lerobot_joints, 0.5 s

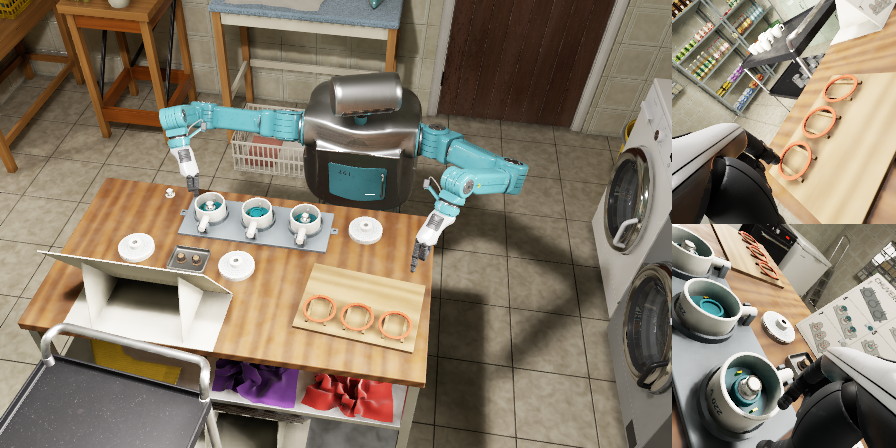R joints 145 104 -90 110 106 -89 -17, 430 -480 95, 0 0 -100, 89 46 0, 23, tips 15 21 124, 15 73 125, 7 44 74. L joints 127 50 -77 92 90 -79 19, 639 231 152, 0 0 -100, -90 44 -1, 72, tips 15 12 123, 15 -106 124, 6 -43 74. Torso joints 85. Base. Camera 1784 138 1418, -69 -9 -72, -15 99 2
{"right_j1.pos": 145.1, "right_j2.pos": 104.2, "right_j3.pos": -89.8, "right_j4.pos": 109.6, "right_j5.pos": 106.4, "right_j6.pos": -88.5, "right_j7.pos": -17.4, "right_grip.pos": 24, "right_thumb_x.pos": 15.0, "right_thumb_y.pos": 20.9, "right_thumb_z.pos": 124.1, "right_index_x.pos": 15.2, "right_index_y.pos": 73.1, "right_index_z.pos": 125.5, "right_middle_x.pos": 6.5, "right_middle_y.pos": 43.9, "right_middle_z.pos": 73.7, "left_j1.pos": 127.4, "left_j2.pos": 49.6, "left_j3.pos": -76.7, "left_j4.pos": 91.9, "left_j5.pos": 89.8, "left_j6.pos": -79.5, "left_j7.pos": 18.8, "left_grip.pos": 75, "left_thumb_x.pos": 14.8, "left_thumb_y.pos": 12.2, "left_thumb_z.pos": 122.9, "left_index_x.pos": 14.7, "left_index_y.pos": -105.5, "left_index_z.pos": 123.7, "left_middle_x.pos": 6.0, "left_middle_y.pos": -43.4, "left_middle_z.pos": 74.2, "t1.pos": 85.0, "forward.pos": 0.0, "left.pos": 0.0, "turn_left.pos": 0.0}

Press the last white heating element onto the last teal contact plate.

{"right_j1.pos": 144.5, "right_j2.pos": 108.6, "right_j3.pos": -87.6, "right_j4.pos": 91.8, "right_j5.pos": 106.8, "right_j6.pos": -97.0, "right_j7.pos": -39.7, "right_grip.pos": 24, "right_thumb_x.pos": 15.5, "right_thumb_y.pos": 21.3, "right_thumb_z.pos": 124.1, "right_index_x.pos": 15.2, "right_index_y.pos": 73.0, "right_index_z.pos": 125.5, "right_middle_x.pos": 6.5, "right_middle_y.pos": 43.9, "right_middle_z.pos": 74.7, "left_j1.pos": 127.3, "left_j2.pos": 49.6, "left_j3.pos": -76.7, "left_j4.pos": 91.9, "left_j5.pos": 89.7, "left_j6.pos": -79.4, "left_j7.pos": 18.8, "left_grip.pos": 74, "left_thumb_x.pos": 14.9, "left_thumb_y.pos": 11.5, "left_thumb_z.pos": 123.3, "left_index_x.pos": 14.7, "left_index_y.pos": -105.0, "left_index_z.pos": 123.7, "left_middle_x.pos": 6.1, "left_middle_y.pos": -43.6, "left_middle_z.pos": 74.1, "t1.pos": 85.1, "forward.pos": 0.0, "left.pos": 0.1, "turn_left.pos": 0.0}
